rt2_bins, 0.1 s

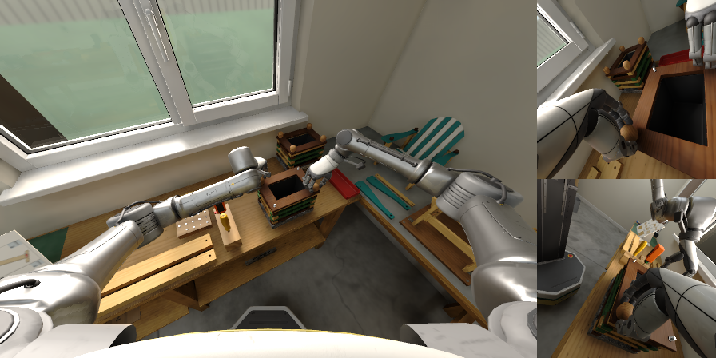R 614 -204 185, 1 0 -100, -32 95 0, 28, tips 15 28 134, 25 73 135, 7 73 136, -11 71 132. L 651 32 191, -1 -1 -100, -95 30 0, 28, tips 15 -28 134, 25 -73 135, 7 -73 136, -11 -70 132. Base. Head 0 49. Camera 135 -1 787, 66 0 -75, 0 -100 0

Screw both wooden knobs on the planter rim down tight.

0 128 128 128 129 128 150 194 128 128 128 128 128 128 128 128 128 128 128 128 128 128 128 128 129 150 224 128 126 128 128 129 128 128 128 128 128 129 128 128 128 128 128 128
